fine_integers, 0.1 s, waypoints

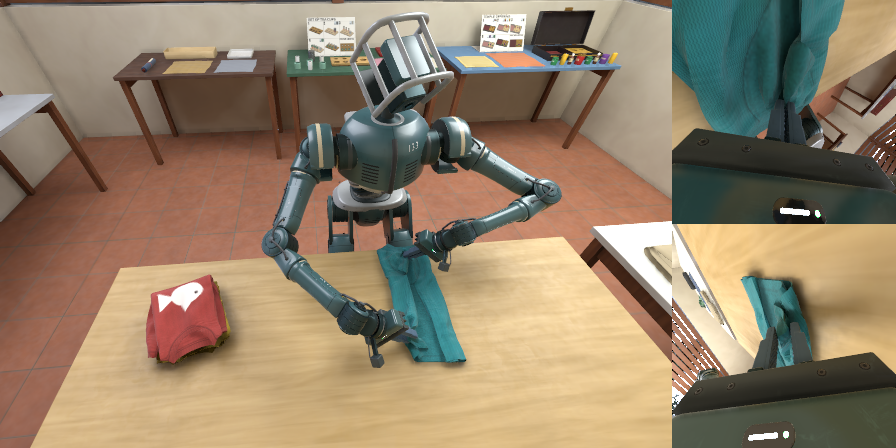R 545 -20 39, 0 77 -64, 1 -64 -77, 19. L 261 62 34, -31 -58 -75, -22 -73 65, 3. Base. Camera 908 -269 842, -71 9 -70, 12 99 1
54452,-2011,3902,-22629,-165,-37,1912,26086,6244,3407,24110,-4183,-2884,276,0,0,0

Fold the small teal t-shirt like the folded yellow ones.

54452,-1984,4074,-22690,-135,23,1305,26130,6196,3338,24089,-4083,-2860,2,-48,-85,0
